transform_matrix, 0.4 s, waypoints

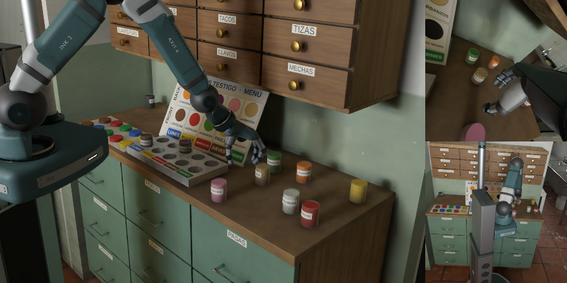R 410 432 961, -6 10 -99, 76 64 2, 54, tips 15 13 124, 21 81 125, 4 81 125. Base. Camera 893 -644 1500, -44 81 -38, 88 47 0
matrix: -0.641 0.765 -0.063 0.410 0.758 0.644 0.100 0.432 0.118 0.016 -0.993 0.961; gripper: 0.054; thumb: 0.015 0.013 0.124; index: 0.021 0.081 0.125; middle: 0.004 0.081 0.125
base: 0.000 0.000 0.000

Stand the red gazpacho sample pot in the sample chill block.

matrix: -0.552 0.833 -0.015 0.563 0.833 0.553 0.039 0.388 0.041 0.009 -0.999 0.950; thumb: 0.015 0.012 0.124
